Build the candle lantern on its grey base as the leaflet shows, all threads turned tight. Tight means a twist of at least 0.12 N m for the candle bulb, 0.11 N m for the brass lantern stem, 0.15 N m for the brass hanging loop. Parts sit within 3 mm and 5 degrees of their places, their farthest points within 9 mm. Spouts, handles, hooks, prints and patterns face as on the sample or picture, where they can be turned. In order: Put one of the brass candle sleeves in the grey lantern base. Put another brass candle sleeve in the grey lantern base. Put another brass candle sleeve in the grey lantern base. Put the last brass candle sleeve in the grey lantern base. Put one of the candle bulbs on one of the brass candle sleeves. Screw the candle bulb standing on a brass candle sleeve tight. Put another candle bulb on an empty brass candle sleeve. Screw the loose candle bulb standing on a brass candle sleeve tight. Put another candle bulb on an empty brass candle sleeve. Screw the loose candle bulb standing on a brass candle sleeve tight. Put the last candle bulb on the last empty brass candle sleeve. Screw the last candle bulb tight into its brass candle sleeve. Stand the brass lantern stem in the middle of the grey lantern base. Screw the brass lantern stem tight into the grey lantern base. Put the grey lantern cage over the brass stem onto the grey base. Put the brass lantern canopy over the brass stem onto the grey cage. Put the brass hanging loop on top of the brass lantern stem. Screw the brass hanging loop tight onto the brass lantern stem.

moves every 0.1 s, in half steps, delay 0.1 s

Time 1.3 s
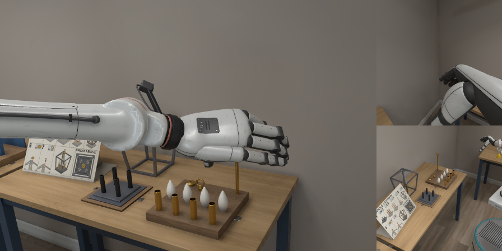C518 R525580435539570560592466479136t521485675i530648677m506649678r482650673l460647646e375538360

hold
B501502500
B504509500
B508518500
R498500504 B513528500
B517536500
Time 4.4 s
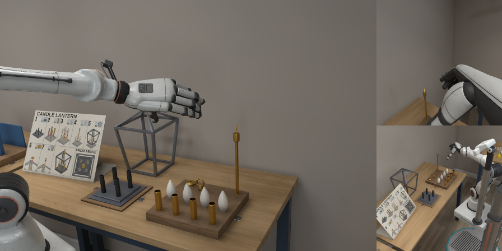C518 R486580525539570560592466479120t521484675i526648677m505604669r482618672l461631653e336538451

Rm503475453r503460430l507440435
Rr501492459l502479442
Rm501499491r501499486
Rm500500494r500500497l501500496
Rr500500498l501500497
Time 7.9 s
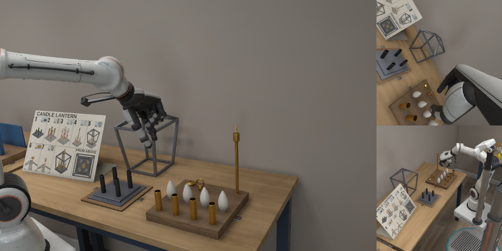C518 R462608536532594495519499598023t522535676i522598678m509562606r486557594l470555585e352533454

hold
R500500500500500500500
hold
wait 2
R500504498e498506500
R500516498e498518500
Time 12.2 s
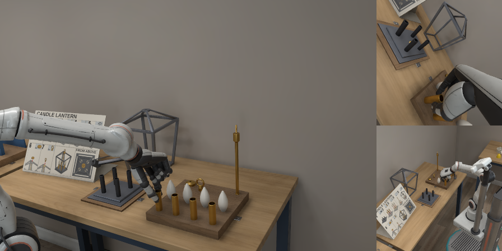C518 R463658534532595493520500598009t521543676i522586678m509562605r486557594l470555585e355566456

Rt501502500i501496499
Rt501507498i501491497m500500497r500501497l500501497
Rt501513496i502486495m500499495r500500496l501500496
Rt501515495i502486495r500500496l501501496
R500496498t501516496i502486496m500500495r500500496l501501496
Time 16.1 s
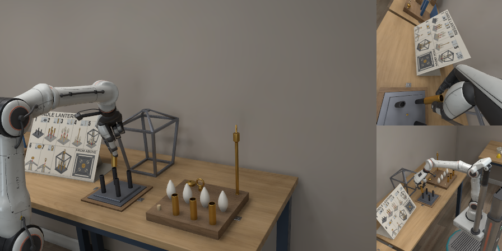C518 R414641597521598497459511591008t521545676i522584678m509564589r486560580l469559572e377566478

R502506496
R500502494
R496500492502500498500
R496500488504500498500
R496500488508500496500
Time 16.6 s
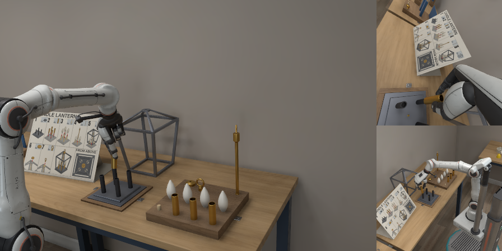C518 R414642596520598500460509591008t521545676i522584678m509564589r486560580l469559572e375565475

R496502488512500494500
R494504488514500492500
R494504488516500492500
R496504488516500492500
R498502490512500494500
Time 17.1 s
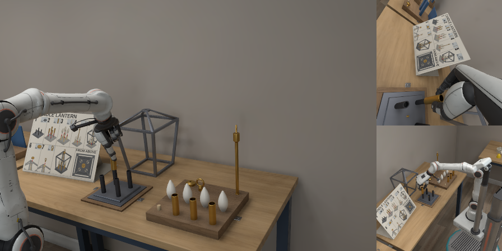C518 R413644595526596511460500592008t521545676i522584678m509564589r486560580l469559572e371565465

hold
R500500498
hold
hold
R500524498
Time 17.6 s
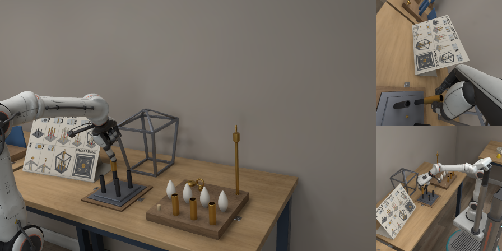C518 R413644594528595515460497592008t521545676i522584678m509564589r486560580l469559572e370565464

R500550498
R500562498
R500556498
R500546496
R500532496
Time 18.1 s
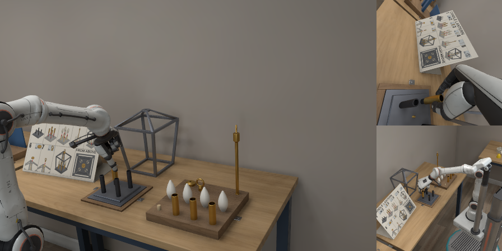C518 R413656594528595515460498592008t521545676i522584678m510564589r486560580l469559572e371565466

R500516498
hold
hold
R502474494t502511497i502489496
R508452490500502500500t501504499i501496499
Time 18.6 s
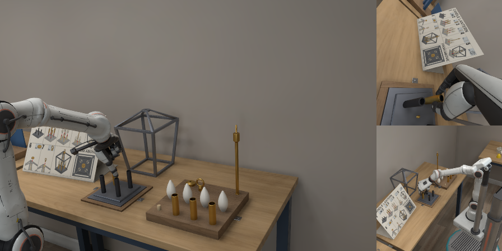C518 R412661594528595515460497592008t521545676i522584678m510564589r486560580l469559572e372565468

R530446470500508500500t500499500i500500499
R551454445500516500500t499497500i500499499
R567464429498518502500t499495500i500494498
R571476419496518502500t500496500i502488498
R571484423498522500500t500494500i500503499m500498504r500499502l500499502
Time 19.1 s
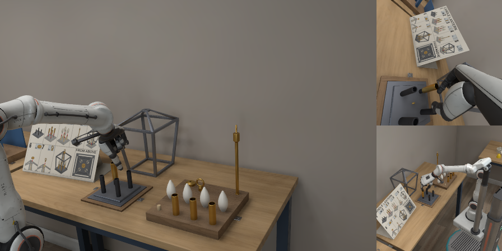C518 R422649585528595512469497595012t521544676i521590679m510564589r486560580l469559572e368565460

R571490425498528498500t500490501i499510500m500499506r500495505l500499505
R573494423496528498500t500493501m500496508r500498509l500498504
R573496423496526498500t500497500i500505500m499499509r500499506l501498507
R573498423496526498500m499500506r500500504l501499505
R573498423496526498500t500501500m499502505r500500503l500501504
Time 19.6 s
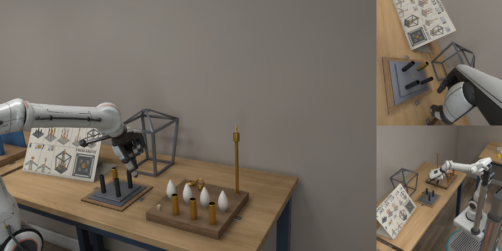C518 R442647564530595505491497600023t521535677i521598678m509560598r486557588l469557578e361566454

R573496423496524498500m500500503r500500503l501500502
R573496423496524498500m500500503r500500503l501500502
R573496425496526498500m500500503r500500503
R569498429496528498500l500499502
R565498433496524498500m500501502r500500502
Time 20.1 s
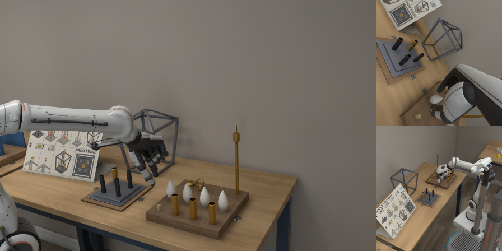C518 R464646541530595496517499599023t521536677i522598678m509561604r486557593l470557583e357566457

R559498437496516496500
R549500447496514496500
R539504457498514496500l501500500
R526512472
R514518484498504498500
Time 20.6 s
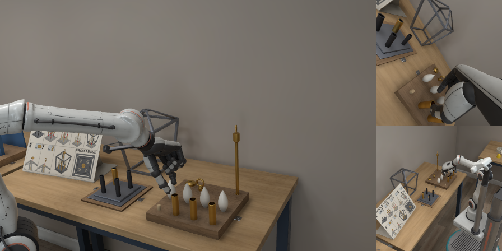C518 R477646528530595491531499595023t521536677i522598678m509562605r486557594l469556585e359565460

R506514492
hold
hold
hold
hold
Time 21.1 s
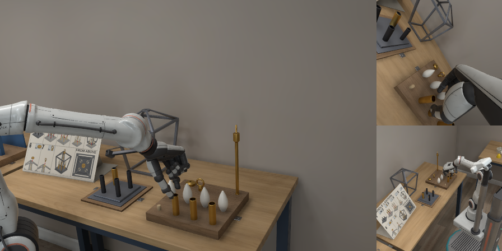C518 R479649526531595490532500595023t521536677i522598678m509562605r486557594l470556585e360565460

hold
R500500502
hold
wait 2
R500516500t500505500i500495500
R502532500
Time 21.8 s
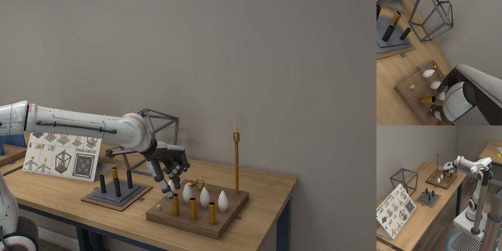C518 R479649526531595490532500595023t521536677i522598678m509562605r486557594l470556585e360565460

R500538500i499495500
R500530500t500504500i500495500
R500520500t500504500i500495500
R500512500t500504500i500494500
Rt500504500i500494500
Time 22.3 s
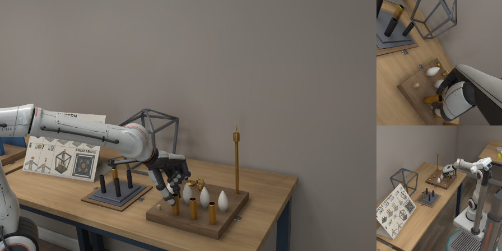C518 R479657526531595490532500595012t521543677i522590678m509562605r486557594l470556585e362565461

R498500498t500504500i501494500
Rt500499500i501497500
Rt500505498i501494498m500500499r500500499l500500499
Rt501511497i501489496m500500495r500500496l500500496
Rt502516495i502486495l501500496
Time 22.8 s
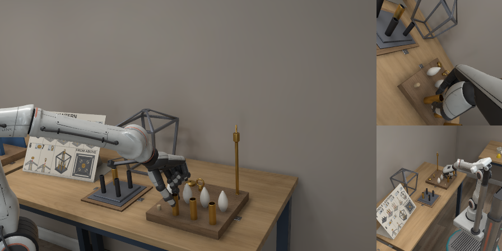C518 R479658526531595490532500595008t522545676i522585678m509562604r486557593l470556583e362565461

Rt501515496m500500495r500500496l501501496
Rt501516496m500500496r500500496l501501496
R500494500t501515496m500500496r500500496
R500474500m500500496r500501496l500501497
R496450502500498500500m500500496r500501496l500501497
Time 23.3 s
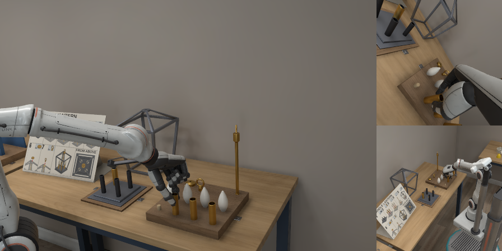C518 R479657526531595490532500595007t522546676i523585678m509562597r486557587l470557578e362565461

R478432516498494502500m500500496r500501496l500501497
R458428531496488504500m500500496r499501496l500501497
R441436545496484504500m500500496l500501497
R427452553496482504500
R419468559496476506500m500501497r500502498l500501499
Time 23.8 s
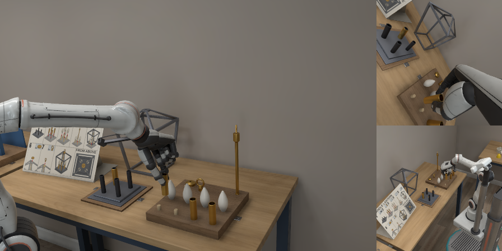C518 R468640534530595490523503597007t522546676i523585678m509563591r486558581l469559573e357566458

R419480561496472508500
R419490561496472508500
R415496563498472508500r499502499
R413498565498474508500
R415500565498474508500
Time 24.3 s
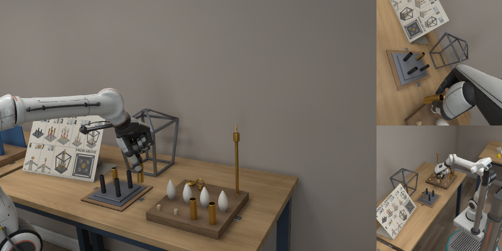C518 R443636552528596493496508600007t522546676i523585678m509564589r485561579l469560572e358566452

R415500565498474508500
R413502563498472508500
R415502563496470508500
R421500559496470510500
R427502555498476508500
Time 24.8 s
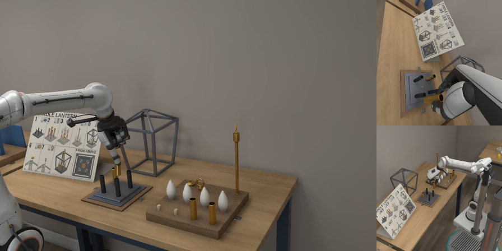C518 R420636569524597495470512595007t522546676i523585678m509564589r485561579l469560572e365565455

R431504551500482506500
R443504543502484506500
R455506535502486506500
R470514522500492504500
R484522510500496502500
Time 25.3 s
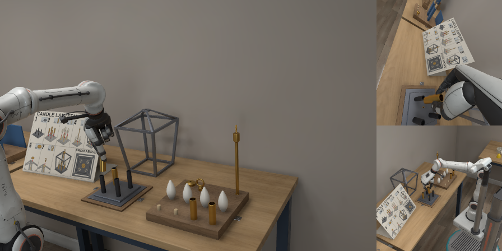C518 R406637580521598497458512590007t522546676i523585678m509564589r485561579l469560572e368565460

R494516502
R498504498502500502500
R500498498
hold
hold
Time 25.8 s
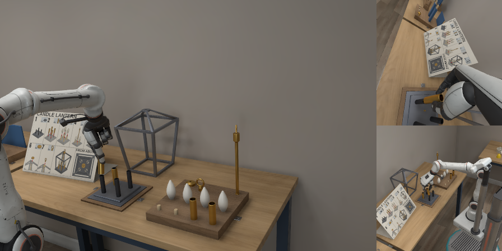C518 R405640581521598498457511589007t522546676i523585678m509564589r485561579l469560572e369565461

R502502496504500502500
R506506494506500502500
R504506494t502515496
R502506496
R500504496
